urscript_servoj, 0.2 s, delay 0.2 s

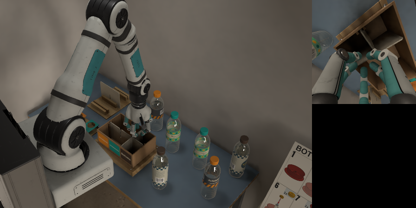R joints -21 40 122 4 18 -83, 450 160 121, 0 2 -100, -20 98 2, 27, tips 0 -22 146, 21 -7 147, 13 18 146, -13 17 146, -23 -7 147. Torso joints 792. Base. Camera -215 -757 1294, 47 57 -67, 78 -62 2
servoj([-0.3752, 0.6945, 2.1300, 0.0643, 0.3118, -1.4545])
rq_move(211)
set_thumb([0.000, -0.022, 0.146])
set_index([0.021, -0.007, 0.147])
set_middle([0.013, 0.018, 0.146])
set_ring([-0.013, 0.017, 0.146])
set_little([-0.023, -0.007, 0.147])
set_torso([0.792])
set_base([0.000, 0.000, 0.0000])

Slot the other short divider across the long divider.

servoj([-0.3789, 0.6807, 2.1306, 0.0615, 0.3268, -1.4390])
rq_move(209)
set_thumb([0.000, -0.024, 0.146])
set_index([0.022, -0.007, 0.147])
set_middle([0.014, 0.019, 0.146])
set_ring([-0.014, 0.019, 0.146])
set_little([-0.022, -0.007, 0.146])
set_base([0.000, 0.000, 0.0001])
